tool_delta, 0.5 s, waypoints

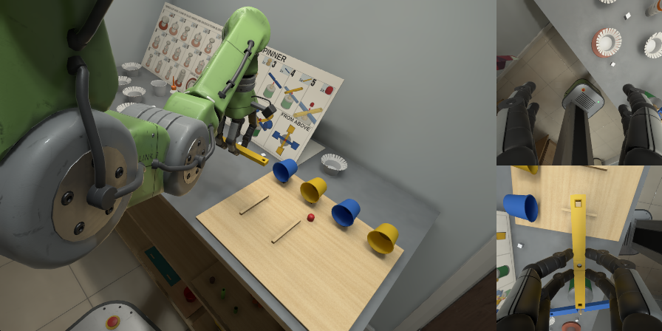R 16 406 570, 1 100 -1, -56 0 -83, 13, tips 18 -14 146, 18 15 146, -18 15 146, -18 -14 146. L -426 334 771, 0 100 0, 100 0 8, 126, tips 18 74 147, 18 -74 147, -18 -74 147, -18 74 147. Base. Camera 568, 8 63 77, 99 -12 0

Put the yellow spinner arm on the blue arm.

R306522509500500478487t500511496i500484494m500483493r500515494 L500499500 B500500500
